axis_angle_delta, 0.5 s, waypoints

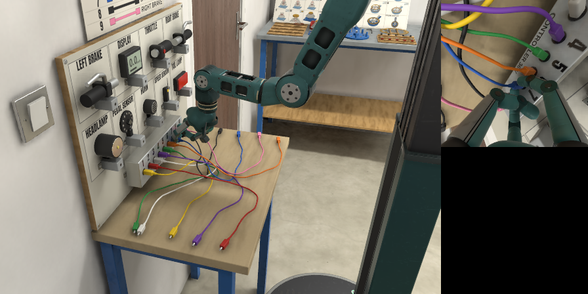R 566 -70 897, 66 0 -75, 75 0 66, 23, tips 0 30 107, 13 7 152, -13 7 152. Base. Camera 116 970 1511, 25 -83 -50, -96 -29 0

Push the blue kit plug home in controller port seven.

position: 0.1 0.0 -0.1; rotation: 0.93 0.27 0.23 0.3; gripper: 0.6; thumb: 0.0 -0.1 -0.3; index: -1.2 -0.7 -0.7; middle: 1.1 -0.6 -0.6
base: 0.0 0.0 0.0
